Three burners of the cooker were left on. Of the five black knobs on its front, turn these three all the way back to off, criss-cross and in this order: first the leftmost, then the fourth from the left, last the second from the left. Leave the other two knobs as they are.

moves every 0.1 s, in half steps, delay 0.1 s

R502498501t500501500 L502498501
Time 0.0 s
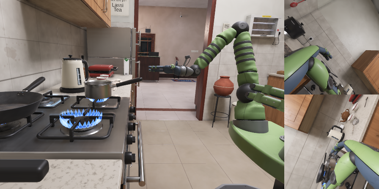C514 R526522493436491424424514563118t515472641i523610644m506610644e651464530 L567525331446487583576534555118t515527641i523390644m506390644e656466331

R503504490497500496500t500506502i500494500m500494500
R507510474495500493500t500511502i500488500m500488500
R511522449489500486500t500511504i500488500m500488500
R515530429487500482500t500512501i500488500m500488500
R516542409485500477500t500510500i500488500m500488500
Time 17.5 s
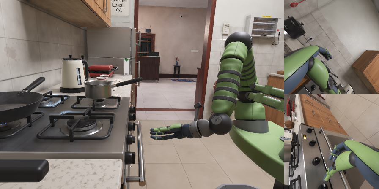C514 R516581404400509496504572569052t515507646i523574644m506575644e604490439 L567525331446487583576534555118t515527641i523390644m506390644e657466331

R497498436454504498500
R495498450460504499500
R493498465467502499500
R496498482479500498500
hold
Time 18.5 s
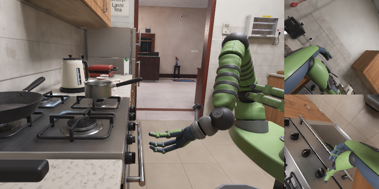C514 R512581393400508496506591541052t515507646i523574644m506575644e602491441 L567525331446487583576534555118t515527641i523390644m506390644e657466331

R421498500467502499500t500503501i500498500e465514524
R428498501467502499500t500499499i500501500e465514524
R441498501471502499500t500501500i500497500m500498500
R462496500479500498500t500503500i500495500m500495500
R475498500487500500500t500505500
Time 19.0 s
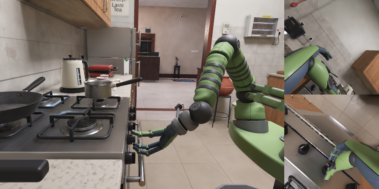C514 R497581392400509496508598519048t515509646i523571644m506573643e595493446 L567525331446487583576534555118t515527641i523390644m506390644e657466331

R488498501i500495500m500495500
R495498502497500501500t500504500i500495500m500495500
Rt500499500i500495500m500495500
R499500502t500499500i500499500m500495500
Rt500501500i500499499m500501500
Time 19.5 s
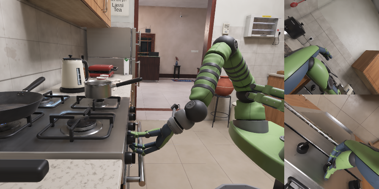C514 R494581392400509496508599515037t515512646i523564644m506565644e593494447 L567525331446487583576534555118t515527641i523390644m506390644e657466331

Rt501513501i499493498m500498499
R499498502509500500500t501526501i498486496m500495498
R499498502522498500500t502534499i497481493m500490496
R499500502546496502500t502532500
R499500502569494502500t502532499i497480492m500490496
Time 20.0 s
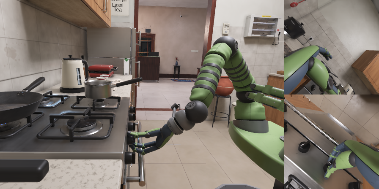C514 R494581392400509496508597522033t515516647i523563644m506564643e593495446 L567525331446487583576534555118t515527641i523390644m506390644e657466331

R498500504593492503500t500531499
R500500504610490505500
R500500504619490505500
R498500504622490507500
R500500504622490507500
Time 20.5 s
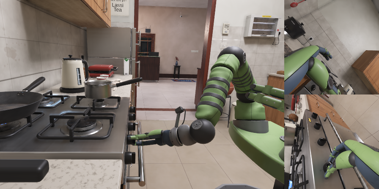C514 R494581392401510495501556583032t515516647i523563644m506564643e595506432 L567525331446487583576534555118t515527641i523390644m506390644e657466331

R500500504620490508500e529578427
R500498504605490507500
R498498504588492505500
R498498504562494503500
R497498505542496502500t501524500i499486496m500493498
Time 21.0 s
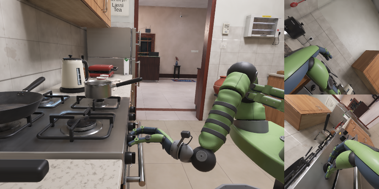C514 R494581392401509496494479598032t514516647i523563643m506563643e600521418 L567525331446487583576534555118t515527641i523390644m506390644e657466331

R498496504523498503500t499508501i500495499m500498500
R498496504t498500500i500501500m500501500
Rt498499500m500502500
Rt498499500i500502500m500503500
Rt498499500i500502500m500503500
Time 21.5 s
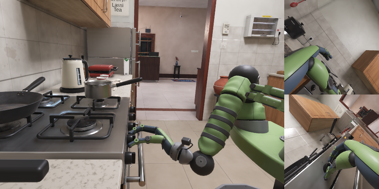C514 R494581392400508496494466594037t516513647i523564643m506565643e602523416 L567525331446487583576534555118t515527641i523390644m506390644e657466331

Rt499496500i500507500m500507500
Rt499495499i500507500
hold
Rt500498499
Rt501501500
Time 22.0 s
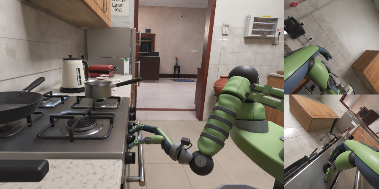C514 R494581392400508496494466594049t515508646i523572644m506572643e601524416 L567525331446487583576534555118t515527641i523390644m506390644e657466331

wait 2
R514498503t500499500i500502500m500502500
R528498503t500497499i500504500m500504500
R546496503500500496500t500492499i500509500m500509500
R554492505499500493500t500487498i500513500m500513500
R566488507499500488500t500484497i500515500m500515500
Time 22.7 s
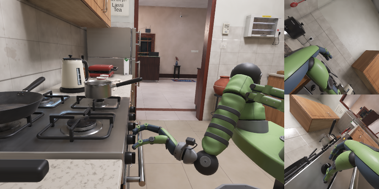C514 R499581392401510496493466594059t515504646i523579644m506579643e603521415 L567525331446487583576534555118t515527641i523390644m506390644e657466331

R573484511500500487500
R579478516501500485500e544432511
R583472518501500485500
R582466525500500487500
R578462527500500487500t500499500
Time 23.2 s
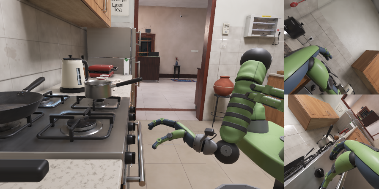C514 R516578395402520496489466593085t515491643i523591644m506591643e612507418 L567525331446487583576534555118t515527641i523390644m506390644e657466331

R571462528500502487500
R561464525501502485500
R546470520500502487500
R532476517499500488500
R517486511
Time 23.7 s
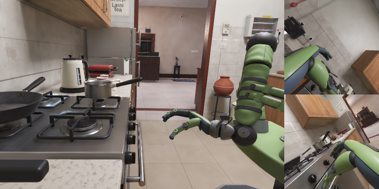C514 R530571400405530496486467593086t515490643i523591644m506591643e619492425 L567525331446487583576534555118t515527641i523390644m506390644e657466331

R508492506
hold
hold
hold
hold
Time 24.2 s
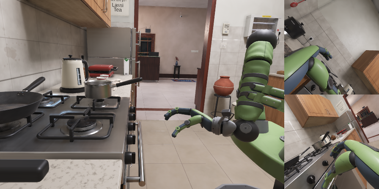C514 R531570401405532496485468593086t515490643i523591644m506591643e621489428 L567525331446487583576534555118t515527641i523390644m506390644e657466331

hold
hold
hold
hold
hold
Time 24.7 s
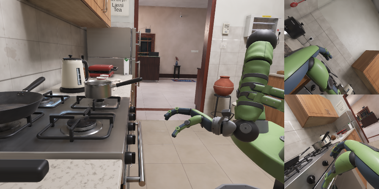C514 R531570401405532496485468593086t515490643i523591644m506591643e620489428 L567525331446487583576534555118t515527641i523390644m506390644e657466331

done
